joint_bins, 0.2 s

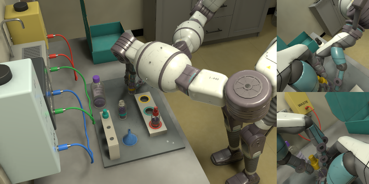R joints 27 35 -47 117 -29 -63 140, 647 -93 64, 69 52 -50, 60 -80 0, 25, tips 22 35 153, 30 81 154, 6 81 155. L joints 82 25 -79 88 95 -63 -51, 648 -90 107, 1 0 -100, 25 97 0, 13, tips 22 -40 153, 30 -73 155, 5 -74 154. Torso joints 517. Base. Camera 890 853 901, -20 -71 -67, -96 29 -2

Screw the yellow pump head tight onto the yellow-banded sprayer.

132 140 126 128 142 152 122 22 128 128 128 128 128 128 128 128 128 132 110 129 100 149 83 52 0 128 128 128 128 128 128 128 128 128 128 128 128 128
